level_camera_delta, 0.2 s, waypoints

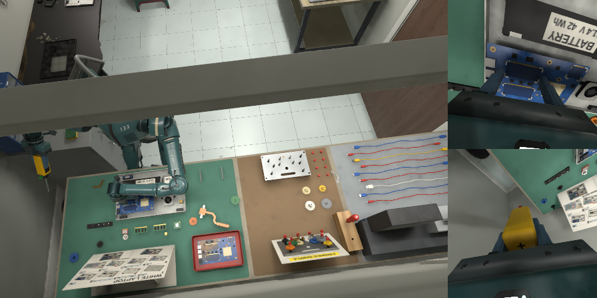R -877 1179 450, -16 81 -56, 96 0 -28, 42. L -556 1473 351, 0 100 0, 99 0 13, 72. Base. Camera 1529, -3 92 40, 100 3 0

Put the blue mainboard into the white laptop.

R500499500500500500490 L500509500500500500490
